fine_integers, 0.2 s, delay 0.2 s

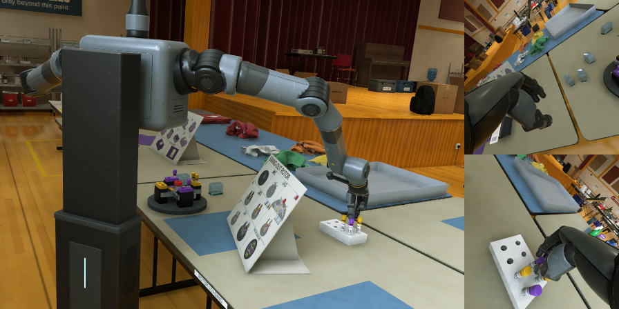R 513 -618 886, 0 0 -100, 99 -14 0, 15, tips 16 31 124, 25 62 125, 6 63 125, -13 40 66. L 591 361 1089, 0 0 -100, -89 46 0, 39, tips 17 -19 124, 26 -74 125, 6 -75 124, -13 -40 66. Base. Camera -1066 -732 1425, 91 34 -23, 37 -93 8
51307,-61828,88555,-23691,-20612,70,1474,1642,3099,12370,2485,6194,12474,560,6253,12500,-1310,4010,6636,59060,36135,108913,16263,-26842,-8,3888,1669,-1918,12355,2604,-7449,12482,560,-7462,12438,-1310,-4012,6624,0,0,0

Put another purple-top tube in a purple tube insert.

51304,-61832,88548,-23694,-20614,71,0,1734,3613,12296,2465,5879,12389,560,5880,12405,-1327,4008,6646,59047,36146,108921,16263,-26842,-5,3900,1662,-1939,12353,2594,-7443,12483,560,-7525,12442,-1339,-4090,6548,2,-2,-2
